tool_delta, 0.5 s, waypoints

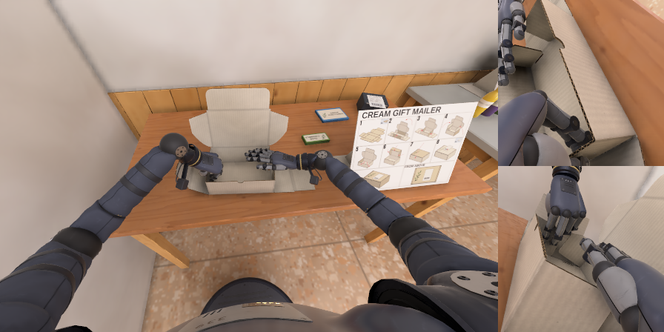R 60 571 426, -59 81 -2, -78 -56 28, 29, tips 55 104 74, 26 143 97, 4 154 102, -18 144 97, -39 124 83. L -146 548 394, -24 95 21, -96 -20 -19, 0, tips 7 -37 123, 24 -47 125, 7 -49 124, -10 -43 56, -22 -42 51. Base. Head -7 51. Camera 1369, 0 77 63, 100 0 0

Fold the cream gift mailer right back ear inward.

R502488514501501501500t501499500i500500500m500500500r500501500l498498500 L500497506498500501500t515459477i492519489m497519487r500500500l501501501 B500500500
